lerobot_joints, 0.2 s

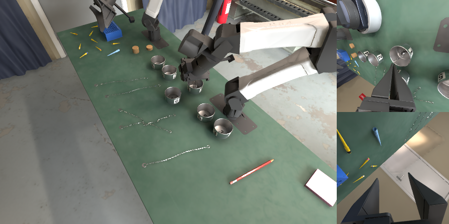R joints -47 -23 143 35 27 -22, 298 -345 111, 79 46 -41, -16 80 58, 75. L joints 45 -43 147 50 71 35, 117 131 80, 6 -53 -84, 27 82 -50, 2. Camera 504 553 593, -32 -52 -79, -85 53 0
{"right_j1.pos": -47.1, "right_j2.pos": -23.1, "right_j3.pos": 142.7, "right_j4.pos": 34.7, "right_j5.pos": 27.4, "right_j6.pos": -22.3, "right_grip.pos": 100, "left_j1.pos": 44.6, "left_j2.pos": -43.2, "left_j3.pos": 146.6, "left_j4.pos": 50.2, "left_j5.pos": 70.5, "left_j6.pos": 34.6, "left_grip.pos": 3}

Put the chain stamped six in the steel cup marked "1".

{"right_j1.pos": -47.1, "right_j2.pos": -23.1, "right_j3.pos": 142.7, "right_j4.pos": 34.7, "right_j5.pos": 27.4, "right_j6.pos": -22.3, "right_grip.pos": 100, "left_j1.pos": 44.7, "left_j2.pos": -42.7, "left_j3.pos": 151.4, "left_j4.pos": 45.0, "left_j5.pos": 70.6, "left_j6.pos": 34.6, "left_grip.pos": 3}
